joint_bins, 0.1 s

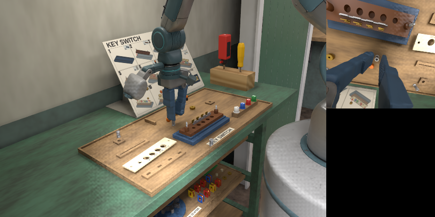R joints -16 39 112 0 29 -3, 520 136 50, 0 0 -100, -31 95 0, 19. Torso joints 219. Camera -243 485 442, 85 -35 -40, -41 -91 -6

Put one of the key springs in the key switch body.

129 130 127 131 127 124 54 128
